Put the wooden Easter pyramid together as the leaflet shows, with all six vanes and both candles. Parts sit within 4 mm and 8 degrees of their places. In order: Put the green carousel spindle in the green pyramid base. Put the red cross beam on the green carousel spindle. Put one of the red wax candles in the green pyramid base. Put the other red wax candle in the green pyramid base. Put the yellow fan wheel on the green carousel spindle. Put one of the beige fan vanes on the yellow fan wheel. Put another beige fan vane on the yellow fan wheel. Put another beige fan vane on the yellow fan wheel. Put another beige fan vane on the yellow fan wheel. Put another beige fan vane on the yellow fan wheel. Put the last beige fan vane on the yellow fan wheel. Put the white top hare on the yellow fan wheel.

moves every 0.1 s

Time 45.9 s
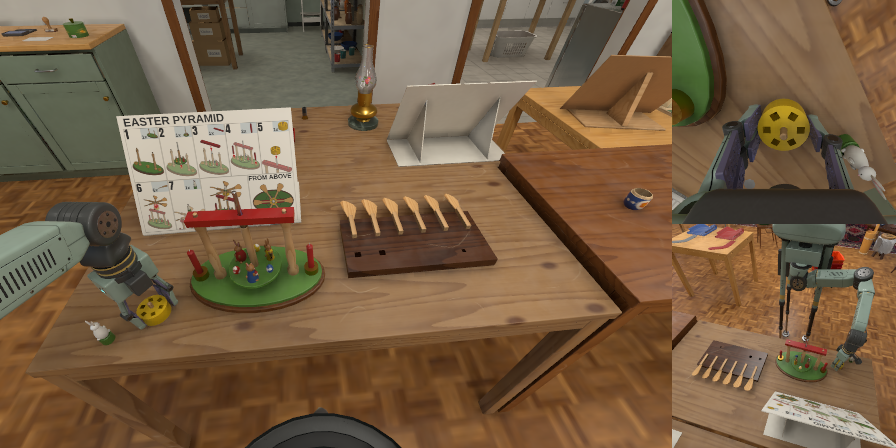C544 R400643332500600500452500412057e407557245

R500484500
R502469504500504500500
R503455509500509500500
R503445518500517500500
R502443526500522500500e502496520
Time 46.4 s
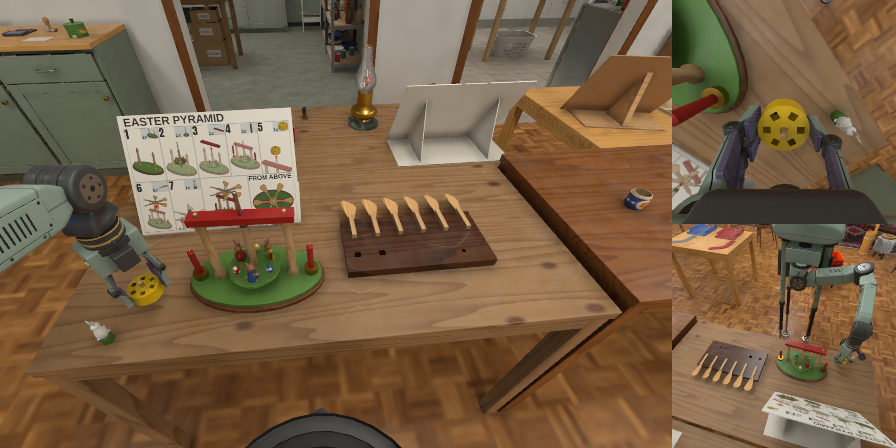C544 R400625336500600500440500420057e409550247

R503442532500524500500e502500528
R505444532499523500500
R515445530499521501500
R526447527500517501500
R533455522501512500500
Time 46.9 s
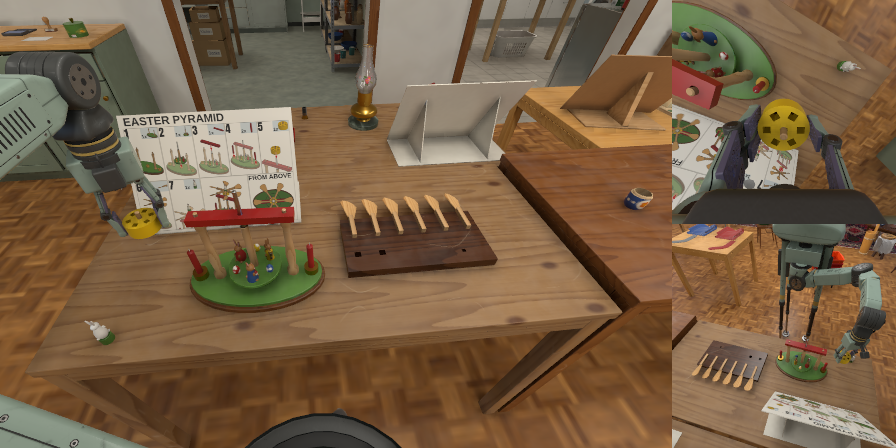C544 R407595352500600500414500449057e413544262

R533465516500508500500
R526476510500505500500
R517486505500503500500
R508495502
R503498501
